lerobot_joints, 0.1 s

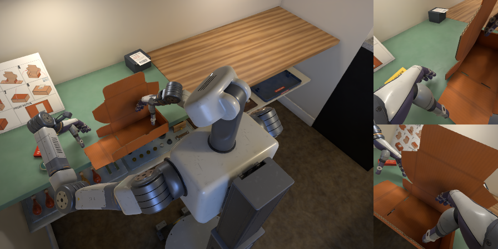R joints 39 12 -40 116 25 -92 49, 516 23 959, -1 32 -95, 98 19 5, 94, tips 15 -8 124, 21 101 125, 4 102 126, -13 102 122, -27 101 104. L joints 46 38 -21 70 76 -92 -10, 595 298 908, -40 -31 -86, -84 50 21, 94, tips 15 8 124, 21 -102 125, 4 -101 125, -12 -102 122, -28 -100 105. Torso joints 683. Base. Camera -243 343 1873, 51 -38 -77, -57 -82 3
{"right_j1.pos": 38.6, "right_j2.pos": 12.4, "right_j3.pos": -40.3, "right_j4.pos": 116.0, "right_j5.pos": 25.3, "right_j6.pos": -92.3, "right_j7.pos": 49.2, "right_grip.pos": 98, "right_thumb_x.pos": 14.7, "right_thumb_y.pos": -7.9, "right_thumb_z.pos": 124.2, "right_index_x.pos": 21.3, "right_index_y.pos": 101.4, "right_index_z.pos": 125.3, "right_middle_x.pos": 4.2, "right_middle_y.pos": 101.5, "right_middle_z.pos": 125.6, "right_ring_x.pos": -12.8, "right_ring_y.pos": 102.4, "right_ring_z.pos": 121.7, "right_little_x.pos": -27.4, "right_little_y.pos": 100.6, "right_little_z.pos": 104.3, "left_j1.pos": 46.3, "left_j2.pos": 37.8, "left_j3.pos": -21.1, "left_j4.pos": 69.9, "left_j5.pos": 75.9, "left_j6.pos": -92.0, "left_j7.pos": -9.5, "left_grip.pos": 98, "left_thumb_x.pos": 15.1, "left_thumb_y.pos": 8.0, "left_thumb_z.pos": 124.3, "left_index_x.pos": 20.7, "left_index_y.pos": -101.7, "left_index_z.pos": 125.3, "left_middle_x.pos": 4.1, "left_middle_y.pos": -101.0, "left_middle_z.pos": 125.5, "left_ring_x.pos": -12.4, "left_ring_y.pos": -102.0, "left_ring_z.pos": 121.6, "left_little_x.pos": -27.7, "left_little_y.pos": -99.9, "left_little_z.pos": 104.7, "t1.pos": 683.4, "forward.pos": 0.0, "left.pos": 0.0, "turn_left.pos": 0.0}

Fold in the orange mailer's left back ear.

{"right_j1.pos": 39.9, "right_j2.pos": 11.2, "right_j3.pos": -45.5, "right_j4.pos": 114.4, "right_j5.pos": 18.9, "right_j6.pos": -92.7, "right_j7.pos": 60.4, "right_grip.pos": 99, "right_thumb_x.pos": 14.5, "right_thumb_y.pos": -7.7, "right_thumb_z.pos": 124.7, "right_index_x.pos": 21.4, "right_index_y.pos": 101.4, "right_index_z.pos": 125.2, "right_middle_x.pos": 4.3, "right_middle_y.pos": 101.4, "right_middle_z.pos": 125.8, "right_ring_x.pos": -13.0, "right_ring_y.pos": 102.3, "right_ring_z.pos": 121.6, "right_little_x.pos": -27.7, "right_little_y.pos": 101.9, "right_little_z.pos": 104.0, "left_j1.pos": 46.3, "left_j2.pos": 37.8, "left_j3.pos": -21.1, "left_j4.pos": 70.0, "left_j5.pos": 76.0, "left_j6.pos": -92.1, "left_j7.pos": -9.5, "left_grip.pos": 98, "left_thumb_x.pos": 15.1, "left_thumb_y.pos": 7.9, "left_thumb_z.pos": 123.9, "left_index_x.pos": 20.7, "left_index_y.pos": -101.8, "left_index_z.pos": 125.2, "left_middle_x.pos": 4.1, "left_middle_y.pos": -100.8, "left_middle_z.pos": 125.5, "left_ring_x.pos": -12.5, "left_ring_y.pos": -102.3, "left_ring_z.pos": 121.6, "left_little_x.pos": -27.7, "left_little_y.pos": -101.5, "left_little_z.pos": 103.7, "t1.pos": 682.9, "forward.pos": -0.1, "left.pos": 0.0, "turn_left.pos": 0.0}
